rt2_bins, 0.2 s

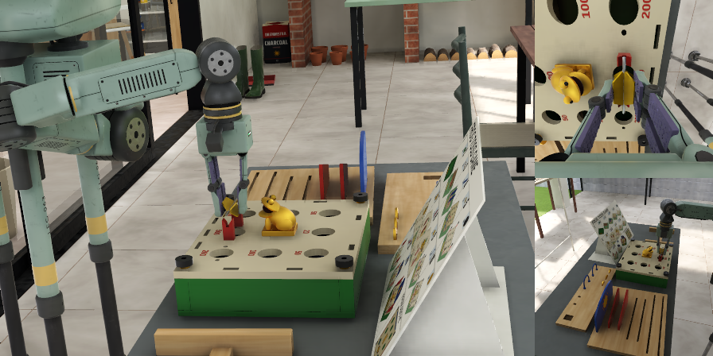R 517 -238 134, 1 0 -100, -100 0 -1, 25. Base. Camera 876 -1640 611, -20 94 -29, 98 18 -7

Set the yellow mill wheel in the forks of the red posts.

0 128 128 126 128 128 128 208 128 128 128
